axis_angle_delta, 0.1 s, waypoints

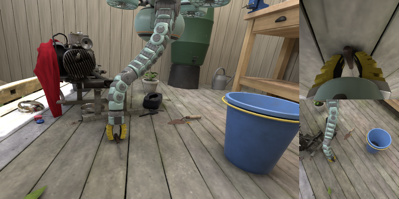R 503 -216 15, 25 7 -97, -25 97 1, 25. Camera 1155 -158 403, -95 12 -29, 9 99 9

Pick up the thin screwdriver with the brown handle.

position: 0.0 0.0 0.0; rotation: -0.14 -0.21 -0.97 0.5; gripper: 0.0
